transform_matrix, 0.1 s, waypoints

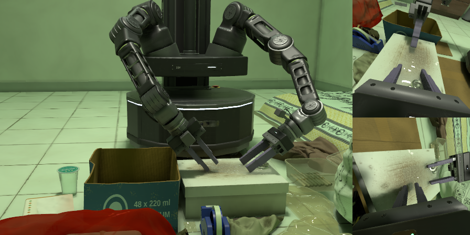R 615 -36 125, 1 64 -77, 1 77 64, 24. L 607 86 118, -1 -79 -61, -100 1 0, 59. Camera 1707 -281 511, -97 12 -21, 12 99 1
right matrix: -1.000 0.010 0.007 0.615 0.012 0.767 0.642 -0.036 0.001 0.642 -0.767 0.125; gripper: 0.024
left matrix: -0.003 -1.000 -0.005 0.607 -0.611 0.006 -0.791 0.086 0.791 0.001 -0.611 0.118; gripper: 0.059

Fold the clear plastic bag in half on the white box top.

right matrix: -1.000 0.013 0.010 0.615 0.016 0.768 0.640 -0.027 0.000 0.640 -0.768 0.125
left matrix: -0.005 -1.000 -0.008 0.607 -0.621 0.009 -0.784 0.085 0.784 0.001 -0.621 0.115
